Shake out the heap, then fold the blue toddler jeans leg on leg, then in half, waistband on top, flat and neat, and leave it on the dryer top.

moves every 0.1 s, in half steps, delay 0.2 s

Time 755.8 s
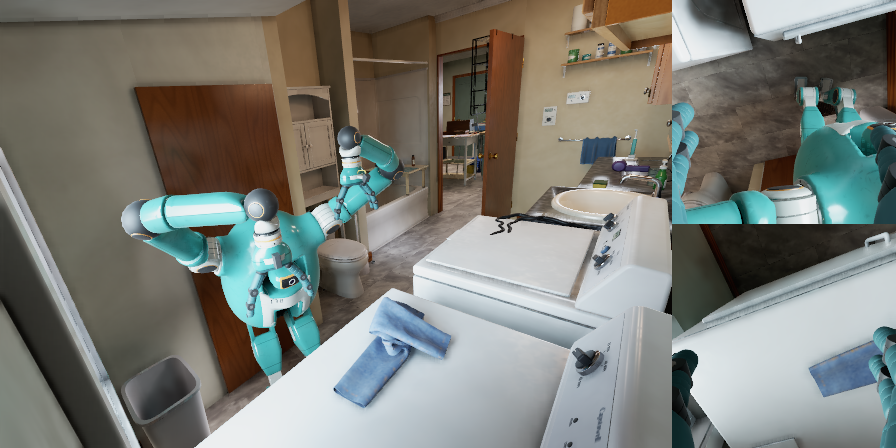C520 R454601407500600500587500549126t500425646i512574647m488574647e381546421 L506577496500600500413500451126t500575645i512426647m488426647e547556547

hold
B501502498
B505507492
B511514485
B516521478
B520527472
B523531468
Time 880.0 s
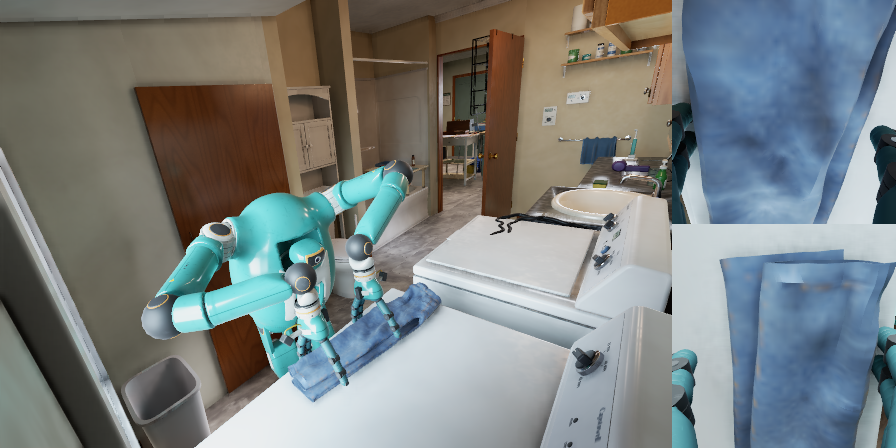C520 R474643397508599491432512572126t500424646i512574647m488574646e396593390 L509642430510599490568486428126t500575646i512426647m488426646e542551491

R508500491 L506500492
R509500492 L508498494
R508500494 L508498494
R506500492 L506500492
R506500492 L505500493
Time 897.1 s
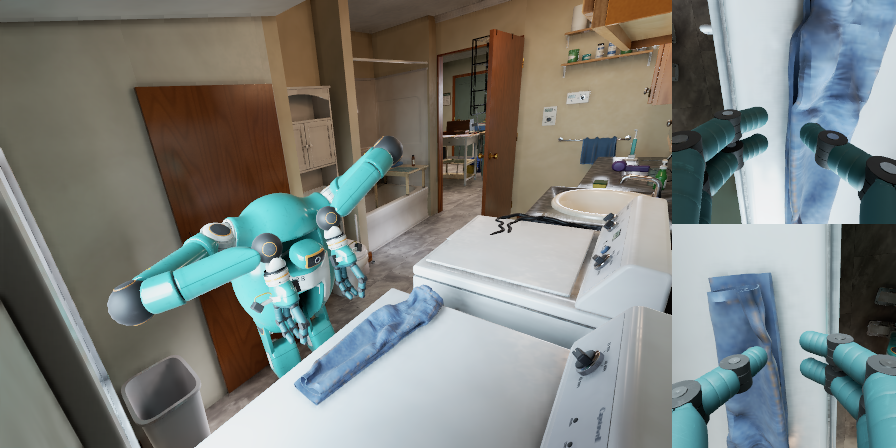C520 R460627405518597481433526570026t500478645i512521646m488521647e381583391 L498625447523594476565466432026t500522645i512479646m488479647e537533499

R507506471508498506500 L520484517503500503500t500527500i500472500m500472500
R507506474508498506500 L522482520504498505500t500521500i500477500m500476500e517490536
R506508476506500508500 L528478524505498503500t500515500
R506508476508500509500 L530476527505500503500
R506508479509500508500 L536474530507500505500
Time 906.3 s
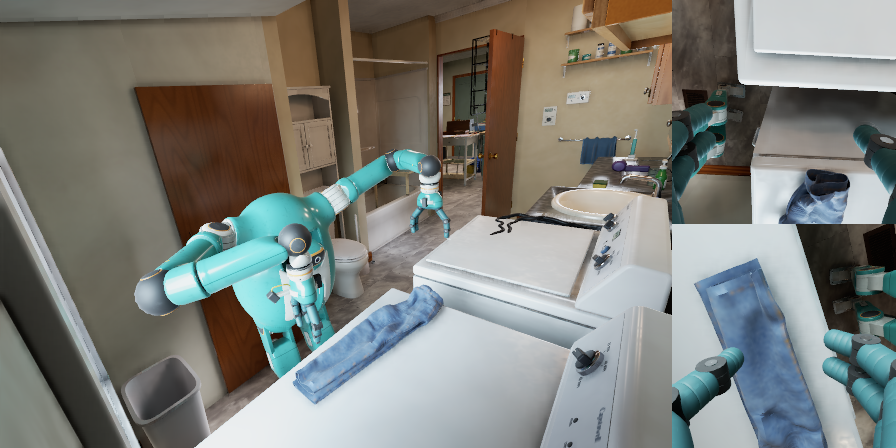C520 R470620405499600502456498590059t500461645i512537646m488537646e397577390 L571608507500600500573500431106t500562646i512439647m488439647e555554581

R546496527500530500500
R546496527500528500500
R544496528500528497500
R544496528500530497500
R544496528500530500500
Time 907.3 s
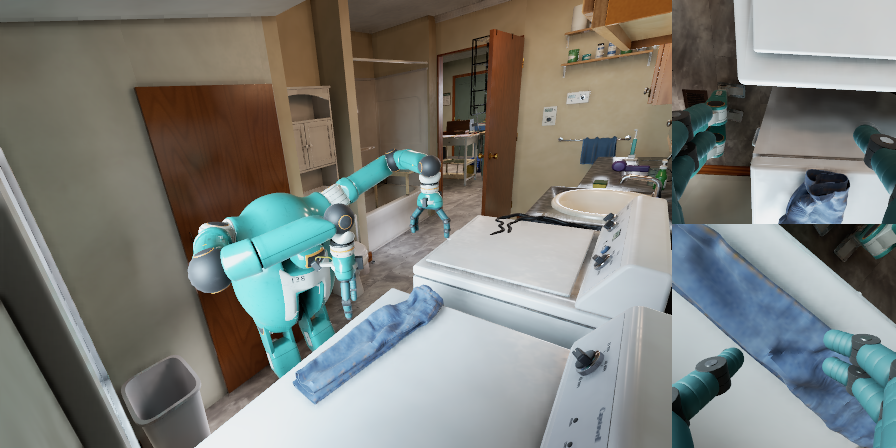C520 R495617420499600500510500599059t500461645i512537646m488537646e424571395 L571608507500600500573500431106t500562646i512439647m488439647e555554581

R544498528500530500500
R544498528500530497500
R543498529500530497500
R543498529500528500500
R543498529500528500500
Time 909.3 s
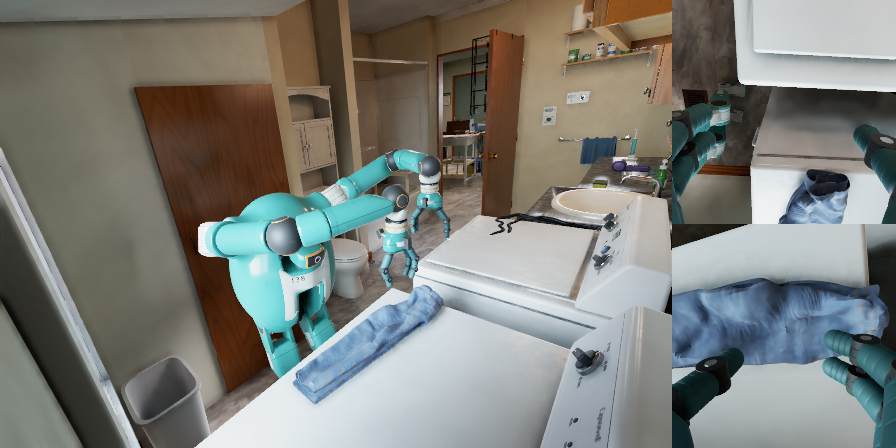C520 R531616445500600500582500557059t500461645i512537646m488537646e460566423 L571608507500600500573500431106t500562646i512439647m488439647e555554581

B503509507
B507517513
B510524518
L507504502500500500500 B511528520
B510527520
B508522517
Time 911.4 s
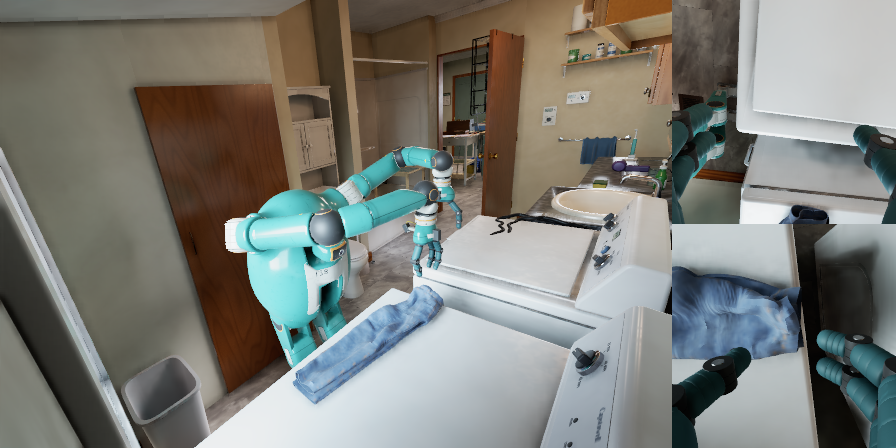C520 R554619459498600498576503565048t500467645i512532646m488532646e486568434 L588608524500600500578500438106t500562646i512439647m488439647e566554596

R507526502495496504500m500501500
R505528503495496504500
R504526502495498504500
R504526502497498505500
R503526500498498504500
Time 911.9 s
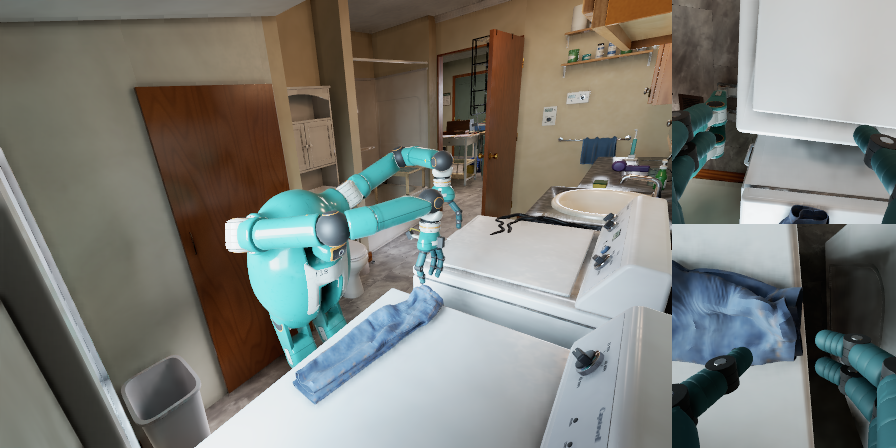C520 R556626460494600494573509567047t500468646i512531646m488532647e489571439 L588608524500600500578500438106t500562646i512439647m488439647e566554596

R501526502498498501500
R500526500
R500526500
R500526500
R500526500
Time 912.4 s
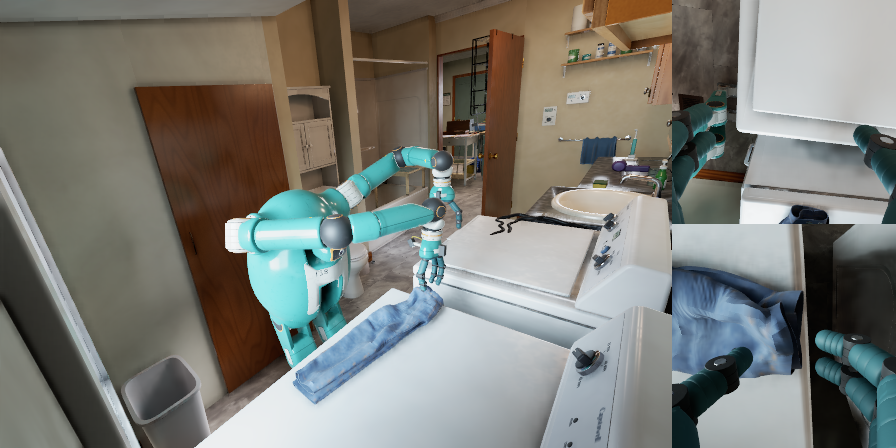C520 R557634460491599492572512568047t500468646i512531646m488532646e491575441 L588608524500600500578500438106t500562646i512439647m488439647e566554596

R500528500
R500526500
R500522500
R500518500
R500514500
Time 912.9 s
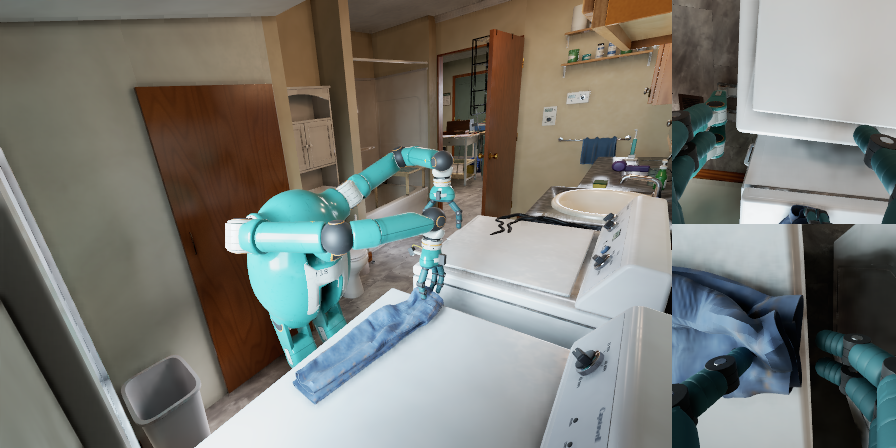C520 R557641460491599492572512568047t500468646i512531646m488532646e491579441 L588608524500600500578500438106t500562646i512439647m488439647e566554596

R500510500
hold
hold
hold
R500502500
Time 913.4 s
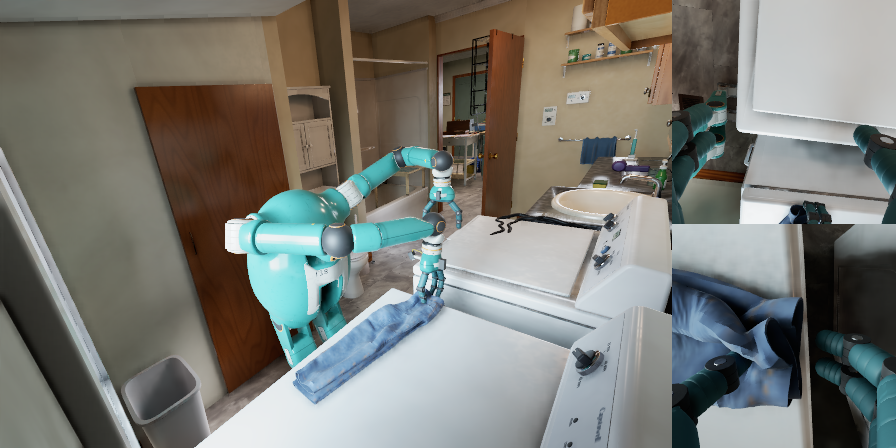C520 R557644460491599492572512568047t500468646i512531646m488532646e491581441 L588608524500600500578500438106t500562646i512439647m488439647e566554596

hold
R499504498
R499506498
R500506500
R500504500
R500504500t500499499
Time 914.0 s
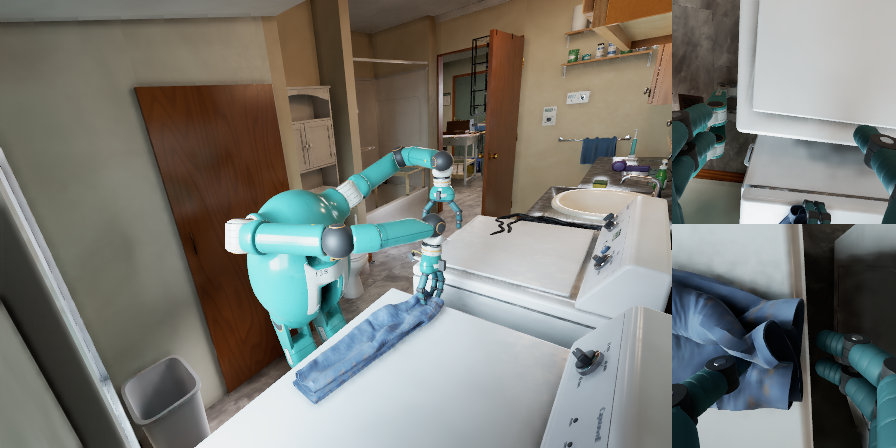C520 R557645460491599492572512568047t500468646i512531646m488532646e491581441 L588608524500600500578500438106t500562646i512439647m488439647e566554596

R499506498
R500506500
R500506500
hold
R499504498
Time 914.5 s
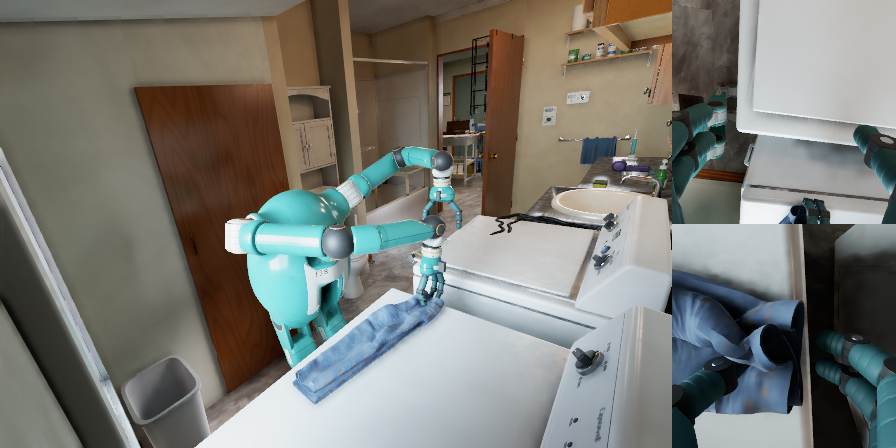C520 R557646460491599492572512568047t500467645i512531646m488532646e491582441 L588608524500600500578500438106t500562646i512439647m488439647e566554596

Rt500500501
hold
Rt500499501
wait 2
R500502500500500500500
hold
Rt500501500i500498500m500498500
Rt500504500i500496500m500495500
hold
Rt500505500i500495500m500495500
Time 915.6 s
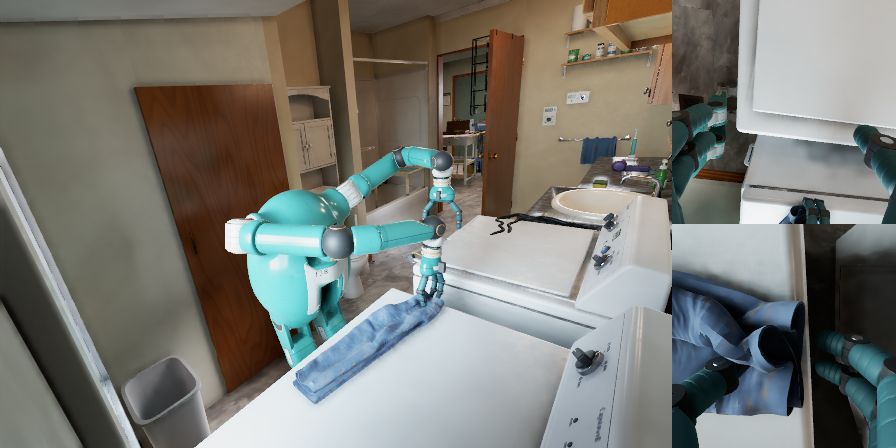C520 R556647460491599491572512568046t500468645i512531646m488532646e491582441 L588608524500600500578500438106t500562646i512439647m488439647e566554596

Rt500505500i500496500m500495500
Ri500496500m500495500
Rt500505500i500496500m500495500
R501504502t500505500i500496500m500495500
Ri500496500m500501500
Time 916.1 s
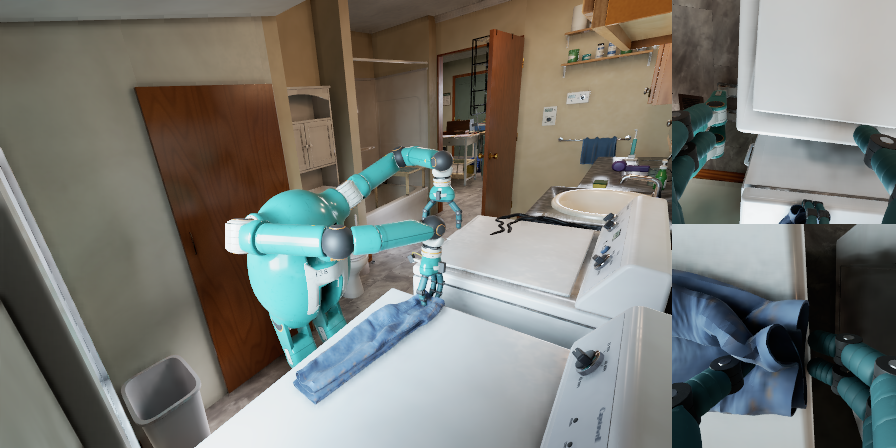C520 R556647459491599491572513568036t500472645i512525646m488525647e491582441 L588608524500600500578500438106t500562646i512439647m488439647e566554596

Rt500501500i500496500m500501500
Ri500495500
Rt500502500i500499500m500498500
R500502500t500507499i500496499m500494499
hold
R500504500
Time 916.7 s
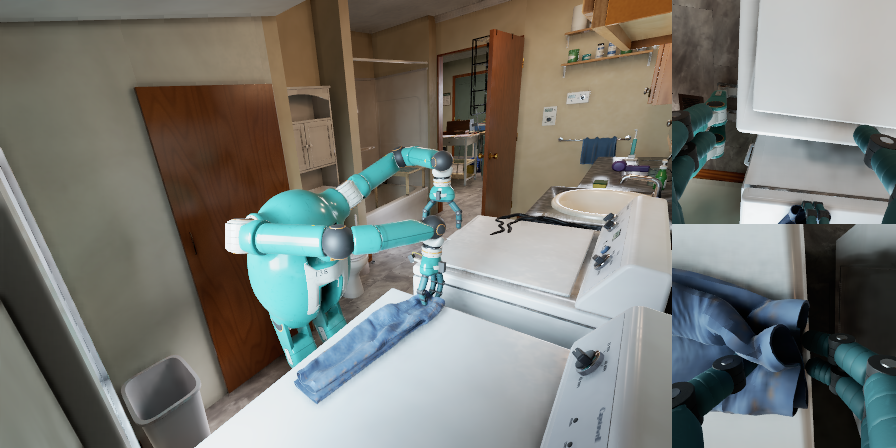C520 R556646460491599491572512568032t500473646i512521647m488524647e491582441 L588608524500600500578500438106t500562646i512439647m488439647e566554596

Rt500507498i500495499m500495499
R500504500503500497500t500507498i500494499m500494499
Rt500508497i500494498m500494498
R499502498505500496500t500507498i500493498m500493498
R499502498505500496500t500508498i500493498m500493498
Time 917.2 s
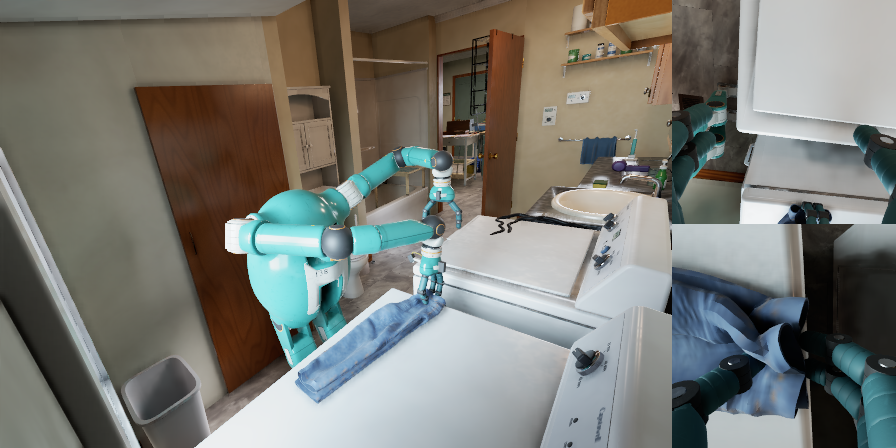C520 R557646460492599493572511568023t500479645i512519646m488520646e491582440 L588608524500600500578500438106t500562646i512439647m488439647e566554596

R497502497503500497500t500507498i500493498m500492498
R497504497503500497500t500507498i500492498m500492498
R497504497505500496500t500508497i500491497m500490497
Ri500490497
R497504497503500497500t500508498i500490497m500489497
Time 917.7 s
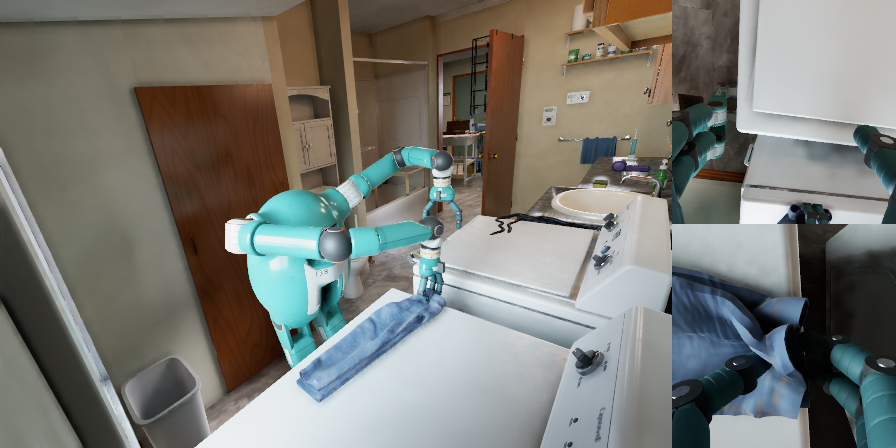C520 R557646460495600496572506569017t500484643i512518646m488519646e489582437 L588608524500600500578500438106t500562646i512439647m488439647e566554596

R497504497502500496500t500504499i500495499m500491497
R497504497502500496500t500499501i500500501m500494499
R499504498503500497500t500499501i500500501
Rt500500501m500499501
Rt500502500i500497499m500497499
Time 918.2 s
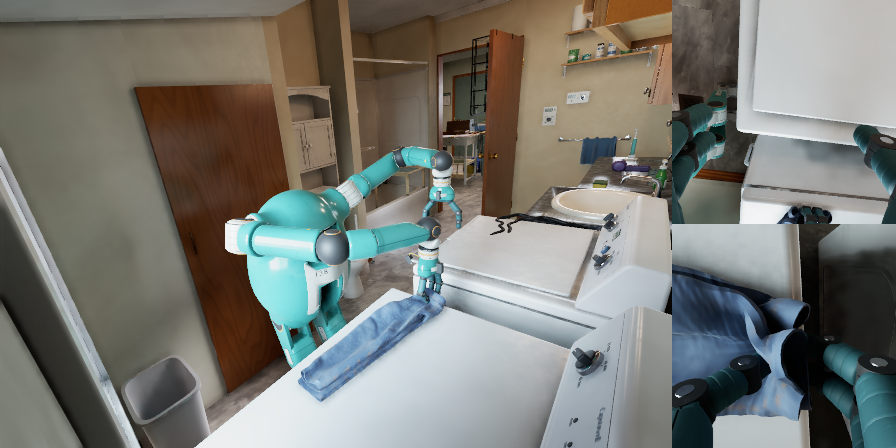C520 R556646460499600498572502569008t500487643i512512645m488512645e488582434 L588608524500600500578500438106t500562646i512439647m488439647e566554596

Rt500503500i500496499m500496499
Rt500504499i500495499m500495499
R502504499t500505499i500495499m500495499
Rt500506498i500494498m500495498
R500504500t500507498i500493498m500494499
Rt500508497i500493498m500494498
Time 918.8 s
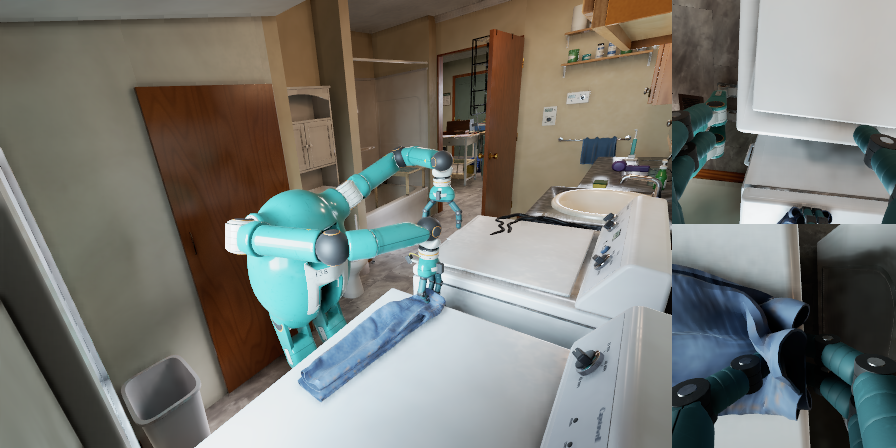C520 R556646459499600499572502569005t500488643i512511645m488510645e488582434 L588608524500600500578500438106t500562646i512439647m488439647e566554596

Rt500509496i500492497m500494498
Rt500510496i500491497m500493498
Rt500511496
Ri500491497m500493498
Ri500490496m500492497
Rt500511495
R500500500
R500496500
R499492498500502500500
R496482498m500492497
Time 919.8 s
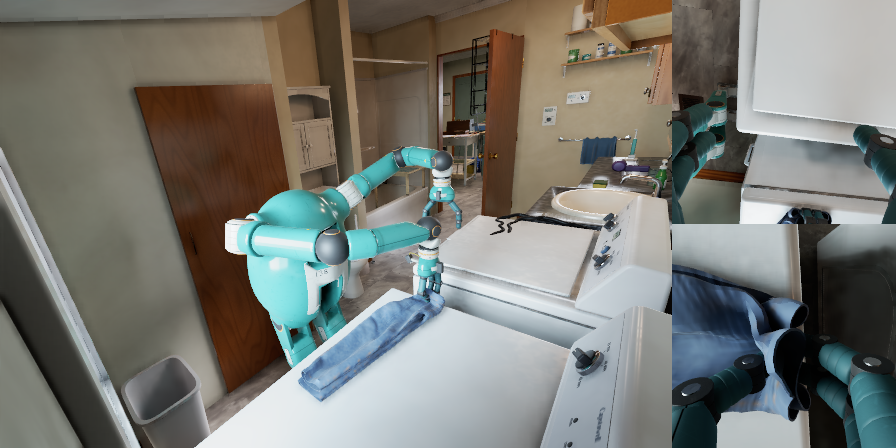C520 R556645459499600499572502569001t500490643i512509645m488508645e487582434 L588608524500600500578500438106t500562646i512439647m488439647e566554596

R496472498500502500500t500511495
R496468498500504500500
R495468497
R493468495502502499500t500511495
R492468494
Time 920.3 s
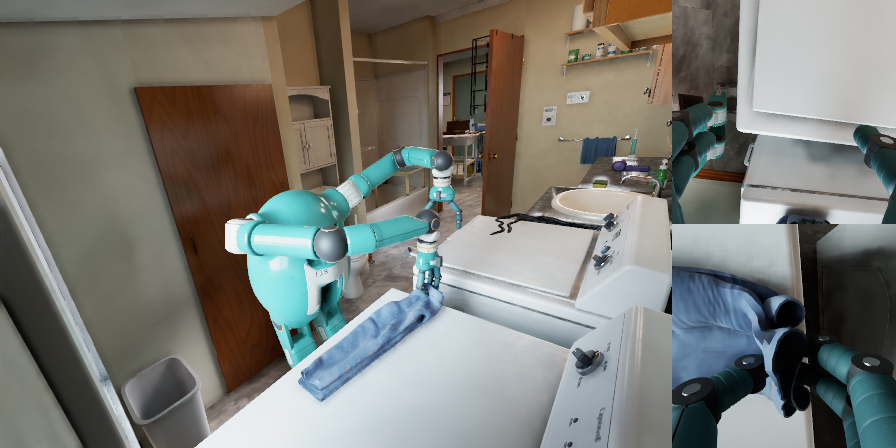C520 R555639459499600499574502567001t500490643i512508645m488508645e487579432 L588608524500600500578500438106t500562646i512439647m488439647e566554596

R491466492m500491496
R491468495i500490496
R492476494502502499500
R493484495
R495490497
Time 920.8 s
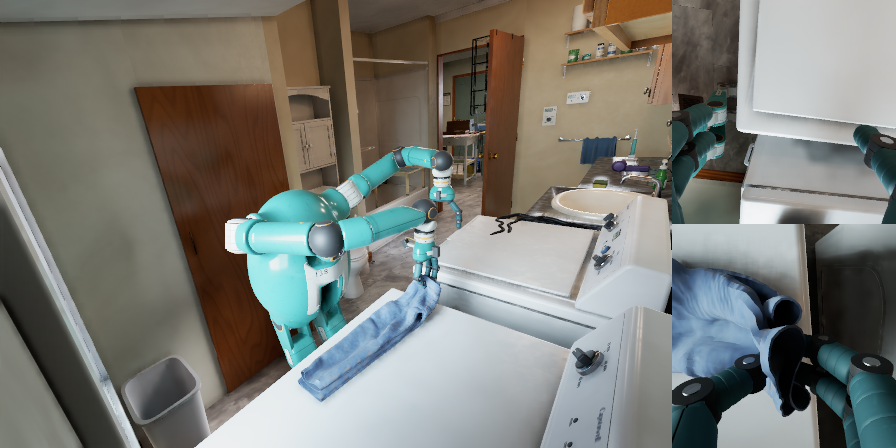C520 R553630457500600499574501567001t500490643i512508645m488508645e485574429 L588608524500600500578500438106t500562646i512439647m488439647e566554596

hold
hold
hold
R499494498
R493486495502500499500
R489478491503502497500
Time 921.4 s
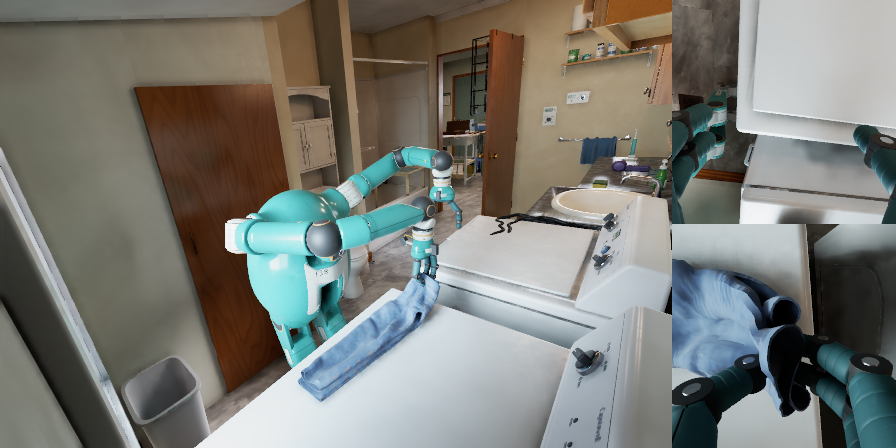C520 R552629457500600500575500566001t500490643i512508645m488508645e483573428 L588608524500600500578500438106t500562646i512439647m488439647e566554596

R485474489505502496500
R483468486505502496500
R477462482503502495500
R472458479505502493500
R468456474508502494500
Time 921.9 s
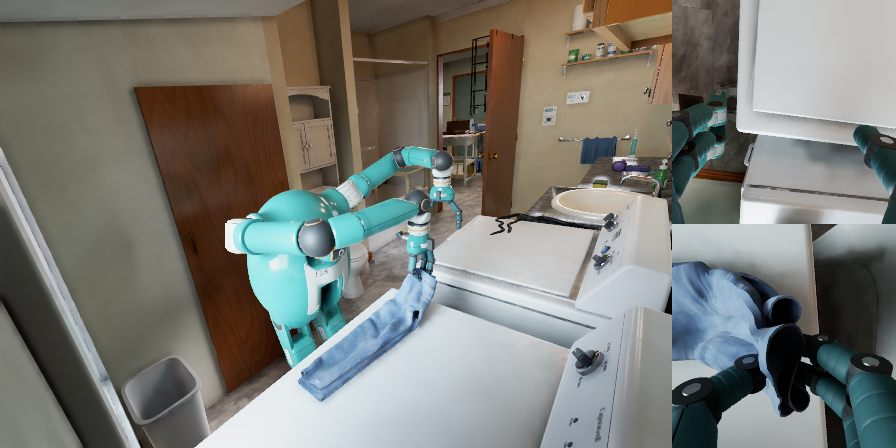C520 R549622454503600503576496565000t500490643i512508645m488508645e479570423 L588608524500600500578500438106t500562646i512439647m488439647e566554596

R467460473508502494500
R464464473505502493500
R463466471506502492500
R462470470509500492500
R459472467511500491500
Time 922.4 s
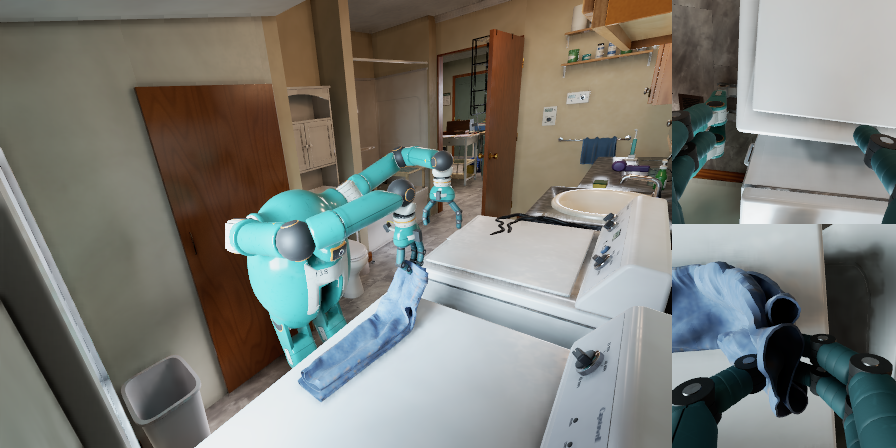C520 R540611447511599508576487563000t500490643i512508645m488508645e468566412 L588608524500600500578500438106t500562646i512439647m488439647e566554596

R458472465509500489500
R455474465509500489500
R454476463509500489500
R452478462509500489500
R452482462509500489500
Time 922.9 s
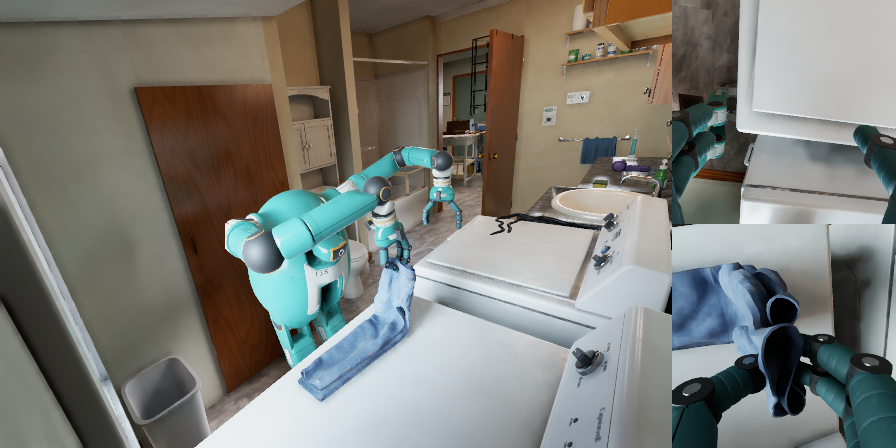C520 R528603438520596517574473561000t500490643i512508645m488508645e452566402 L588608524500600500578500438106t500562646i512439647m488439647e566554596

R452486462509500489500t500511495
R452490462509500489500
R454496463509500489500
R452502462509500489500
R452506462509500489500
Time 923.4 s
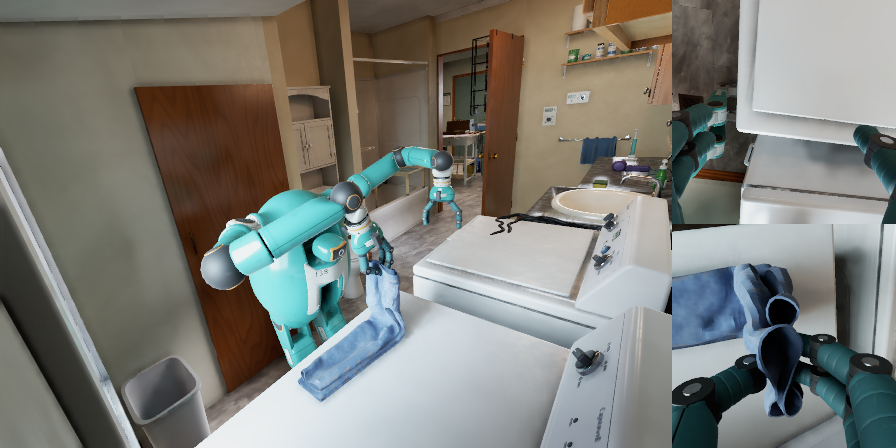C520 R516599428531592525571460558000t500491643i512508645m488508645e432569394 L588608524500600500578500438106t500562646i512439647m488439647e566554596

R452508462509500489500t500511495
R452512462511500488500
R452516462511500488500
R452520462509500489500
R452520462508498488500
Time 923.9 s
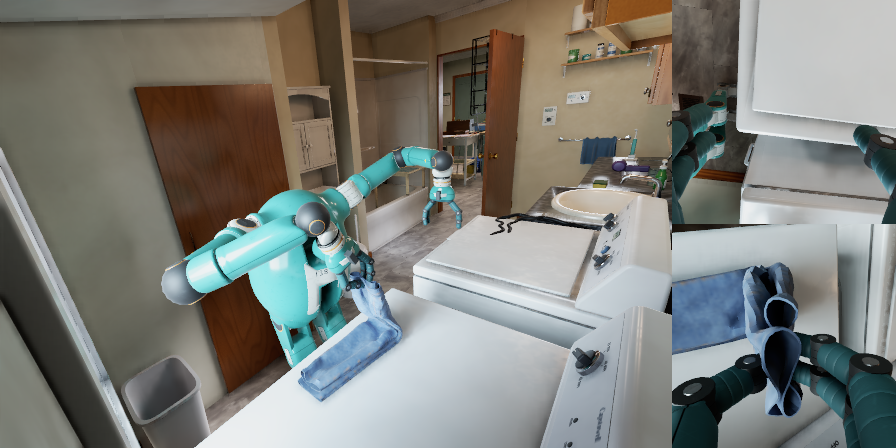C520 R503601418540585534566447554000t500491643i512508645m488508645e411574392 L588608524500600500578500438106t500562646i512439647m488439647e566554596

R455520462508500488500
R456522463509500489500
R458524465509500489500
R459526467509500489500
R460530468508500491500
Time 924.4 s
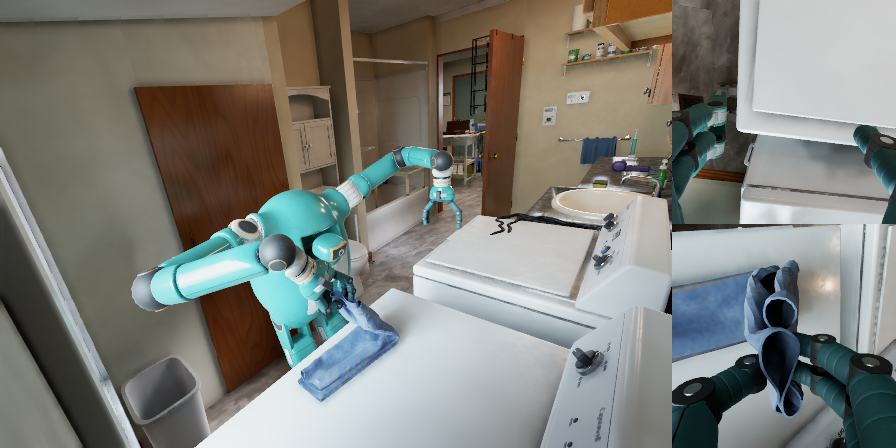C520 R491607408549577541559436549000t500491643i512508645m488508645e392578396 L588608524500600500578500438106t500562646i512439647m488439647e566554596

R462534467508500491500
R467532470508500491500
R469532476506500492500
R476528481505500493500
R482524484505500496500
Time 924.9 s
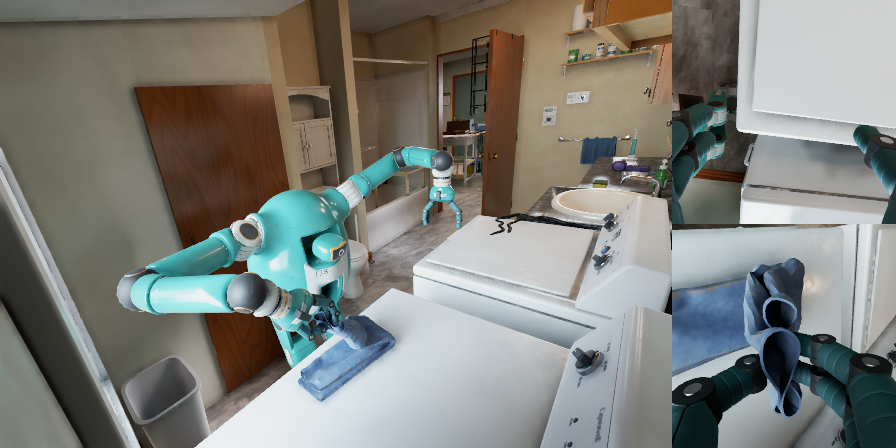C520 R481615399556568546553427543000t500491643i512508645m488508645e380580400 L588608524500600500578500438106t500562646i512439647m488439647e566554596

R486520486503500497500
R489514491503500497500
R493506495
hold
R500500500
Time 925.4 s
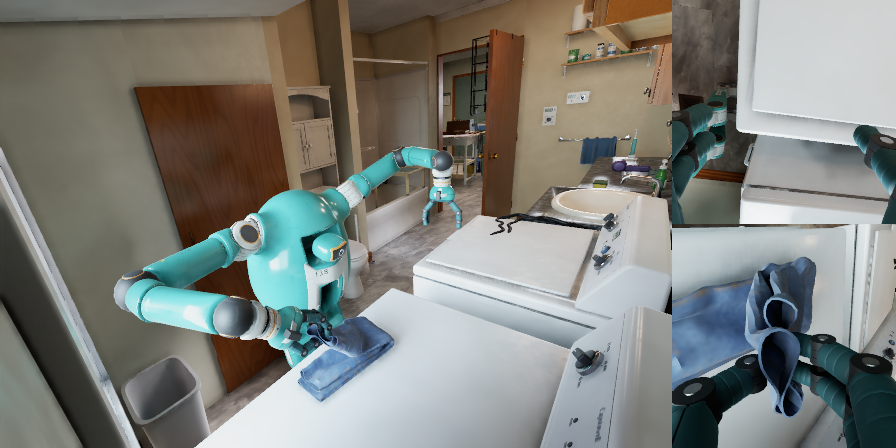C520 R476620396559564549550424541000t500491643i512508645m488508645e376582402 L588608524500600500578500438106t500562646i512439647m488439647e566554596

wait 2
R497502497
R493506495502500499500
R489512491502500496500
R487516487502498496500
R486518486503498497500
